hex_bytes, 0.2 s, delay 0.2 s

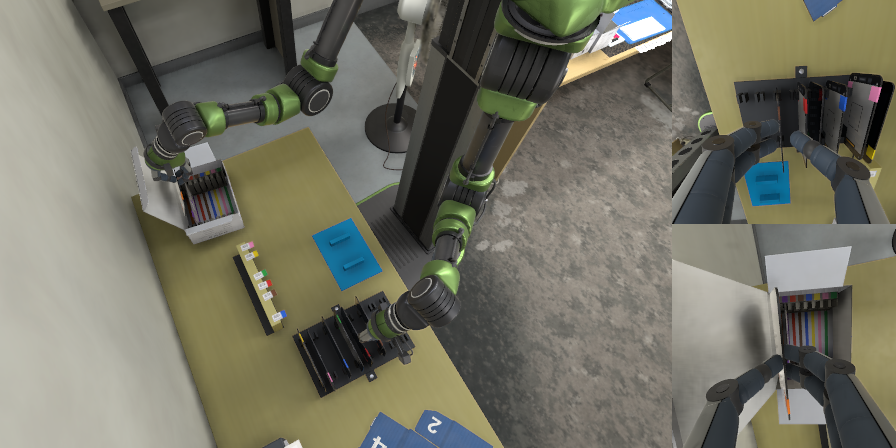R -414 967 634, -10 99 14, 93 5 38, 0, tips 0 -8 145, 12 6 146, -12 6 147. L 102 1020 242, -7 100 6, -95 -5 -32, 13, tips 0 16 146, 12 -14 147, -12 -14 147. Base. Camera 1963, 0 89 46, 100 0 0

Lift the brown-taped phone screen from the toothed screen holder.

7FC8007FF800800800FFF8008008008008008008008008008307F48127FE7C47C1E69800800800800800800800800800800800800
